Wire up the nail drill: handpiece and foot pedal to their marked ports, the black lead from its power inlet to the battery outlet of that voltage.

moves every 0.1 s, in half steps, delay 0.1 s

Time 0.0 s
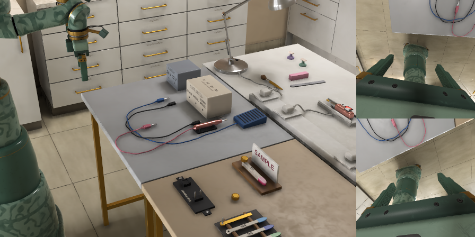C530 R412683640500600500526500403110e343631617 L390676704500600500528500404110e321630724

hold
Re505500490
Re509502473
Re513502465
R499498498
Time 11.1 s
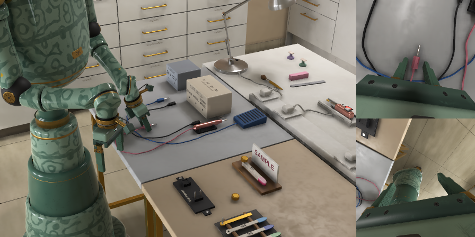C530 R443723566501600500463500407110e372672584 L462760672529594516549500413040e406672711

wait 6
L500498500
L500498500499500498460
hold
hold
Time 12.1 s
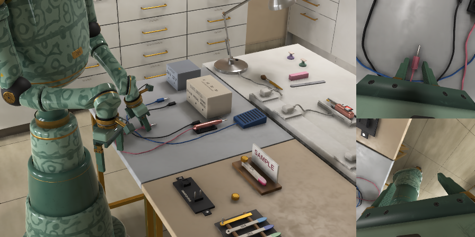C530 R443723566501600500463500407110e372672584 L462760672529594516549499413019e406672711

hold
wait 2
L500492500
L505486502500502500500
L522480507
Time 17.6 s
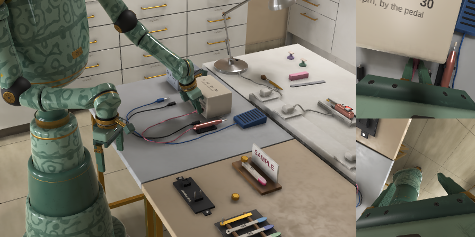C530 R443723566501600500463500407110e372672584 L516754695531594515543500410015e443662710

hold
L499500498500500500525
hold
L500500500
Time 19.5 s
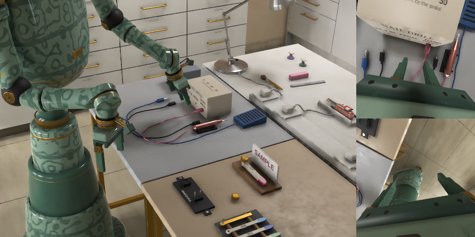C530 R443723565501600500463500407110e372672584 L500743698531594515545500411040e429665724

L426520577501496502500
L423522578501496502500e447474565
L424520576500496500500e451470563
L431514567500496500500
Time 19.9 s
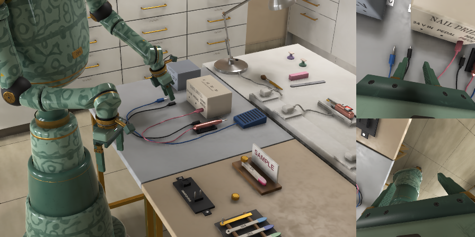C530 R443723566501600500463500407110e372672584 L483747715530594516548500412040e416661739

L443510552
L462506536
L476504522
L488502509500498500500
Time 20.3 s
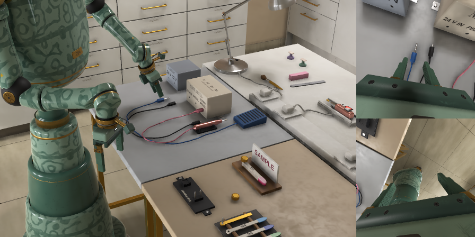C530 R443723566501600500463500407110e372672584 L472749725530594517549500413040e408656748

hold
hold
hold
L503506503500502500500
L506514504
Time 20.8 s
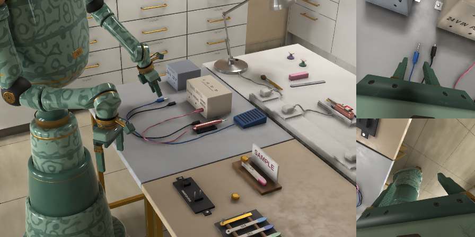C530 R443723566501600500463500407110e372672584 L472749726530594517550500413040e406655749

L508522505500504500500
L510530505
L507532502502502499500
L504528500
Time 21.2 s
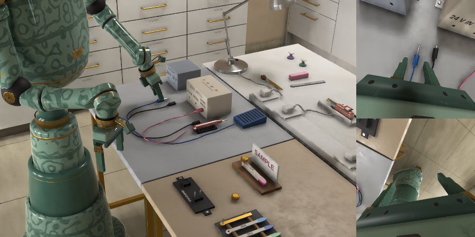C530 R443723566501600500463500407110e372672584 L473754727530594516548500412040e409657746

L500518500500502500500
L498510501
hold
L500502500
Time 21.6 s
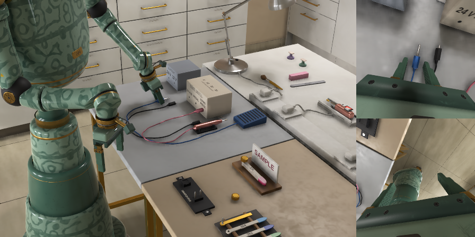C530 R443723566501600500463500407110e372672584 L474759727530594516547500412040e410659743

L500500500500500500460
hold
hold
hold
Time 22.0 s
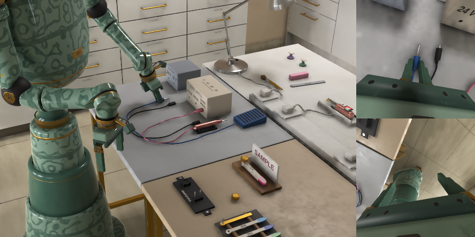C530 R443723566501600500463500407110e372672584 L474759727530594516547500412015e410659743

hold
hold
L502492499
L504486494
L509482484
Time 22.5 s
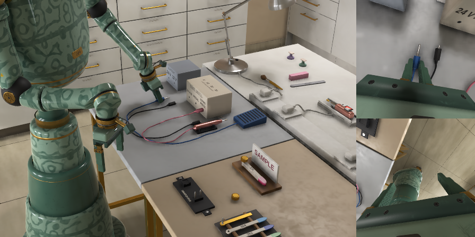C530 R443723566501600500463500407110e372672584 L474758727530594516547500411015e410659744

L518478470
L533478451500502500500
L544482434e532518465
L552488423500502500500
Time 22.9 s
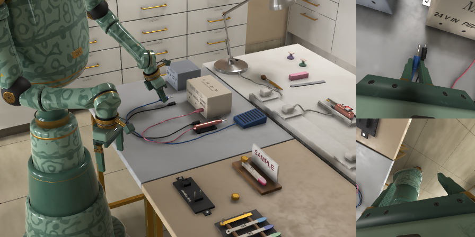C530 R443723566501600500463500407110e372672584 L480754718531594516546500411016e412660741

L558494421
L558498433500502500500
L556500451
L545502472499502498500
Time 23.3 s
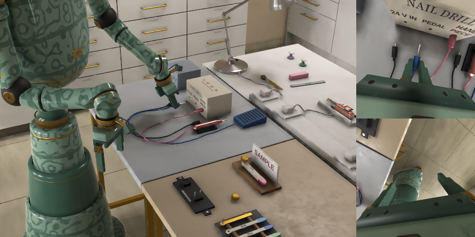C530 R443723565501600500463500407110e372672584 L492753703531594516545501411015e421665729

L536502488
L523504500
L515504505
hold
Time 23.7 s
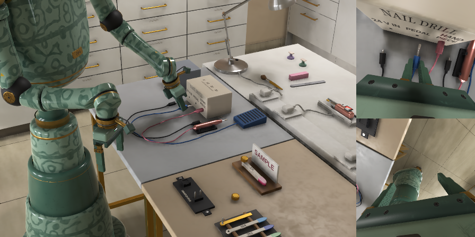C530 R443723566501600500463500407110e372672584 L499754701531594516544500410015e428665723

hold
hold
L501498504
L501498508
L502500510501502502500
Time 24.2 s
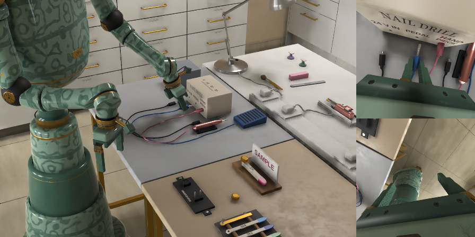C530 R443723566501600500463500407110e372672584 L500754701532594515544500410015e429665723

L502500510
L501500508
L501500508
L503498507
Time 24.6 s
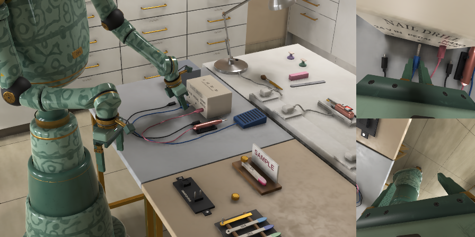C530 R443723566501600500463500407110e372672584 L501754703531594515543501410015e429665724

L503498507
L505500507
L508500505
L510498503
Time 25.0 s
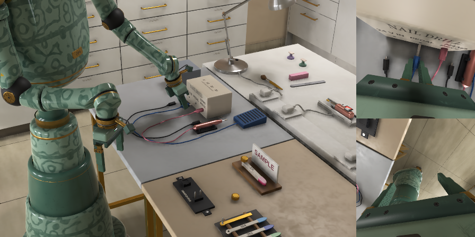C530 R443723566501600500463500407110e372672584 L501754705531594516543501410015e430664724

L510498503
L508498505
L508498505
L510498505
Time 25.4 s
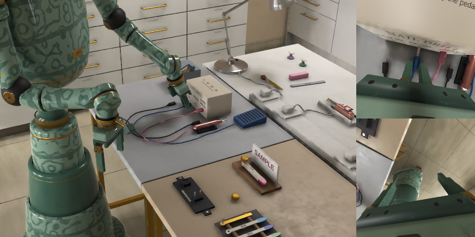C530 R443723566501600500463500407110e372672584 L503754706531594515544501410015e431664724

L510498505
L510498505
L513498506
L514498508
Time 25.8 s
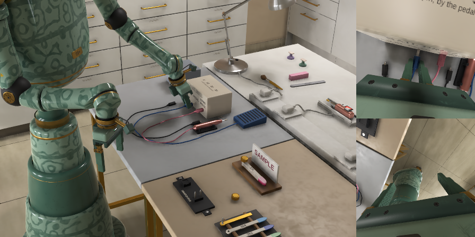C530 R442723565501600500463500407110e372672584 L505754707530594515544501410015e433664723

L511498507
L513498506
L516500509
L519500510
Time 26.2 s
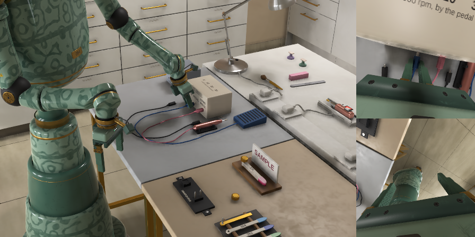C530 R442723565501600500463500407110e372672584 L506754707530594515543501410015e434663723

L521500511
L518500508
L515500507
L515498507
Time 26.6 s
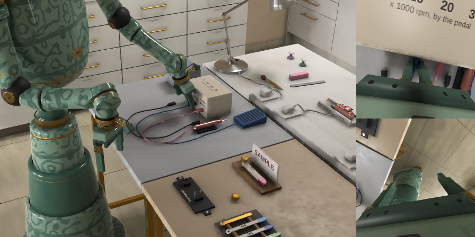C530 R443723565501600500463500407110e372672584 L509754709530594515544501410015e436663722

hold
hold
L510500505
L505500502
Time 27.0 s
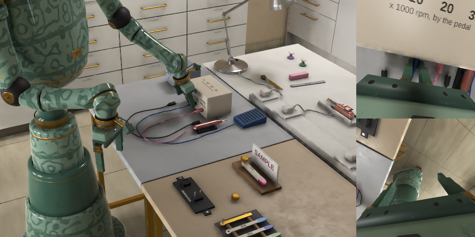C530 R442723565501600500463500407110e372672584 L509754709530594515544501410015e437662722

L500500500
L497500499
hold
hold
